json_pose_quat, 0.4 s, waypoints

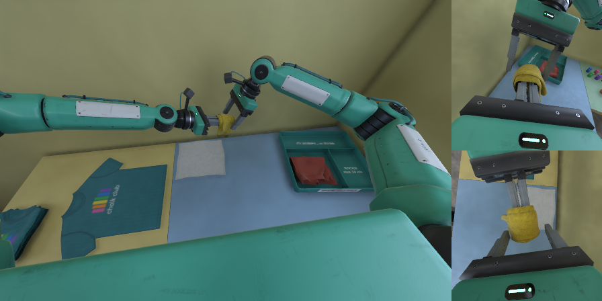R 592 -92 329, 1 48 -88, 97 21 13, 77. L 582 -54 330, 26 -89 -38, -96 -27 -1, 4. Base. Head -8 52. Camera 131 -11 726, 61 -8 -79, -14 -99 0
{"right": {"position": [0.592, -0.092, 0.329], "rotation": [0.148, -0.595, -0.765, -0.198], "gripper": 0.077}, "left": {"position": [0.582, -0.054, 0.330], "rotation": [0.333, 0.661, -0.502, 0.447], "gripper": 0.004}, "base": [0.000, 0.000, 0.000], "head": [-0.138, 0.907]}

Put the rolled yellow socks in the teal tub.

{"right": {"position": [0.592, -0.075, 0.299], "rotation": [0.149, -0.594, -0.765, -0.200]}, "left": {"position": [0.582, -0.055, 0.330], "rotation": [0.334, 0.662, -0.502, 0.446], "gripper": 0.000}}
